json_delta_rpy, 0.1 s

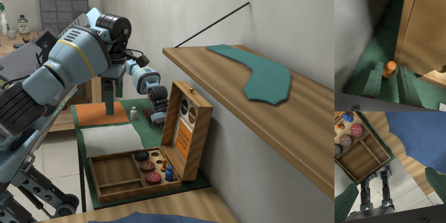R 432 -249 399, 0 0 -100, 0 -100 0, 110. L 591 155 53, 37 -53 -77, -82 -57 -1, 24. Base. Camera 621 -1094 799, -4 90 -44, 100 7 6

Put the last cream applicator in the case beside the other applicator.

{"left": {"rotation": {"roll": 0.1, "pitch": -0.2, "yaw": 0.0}}}
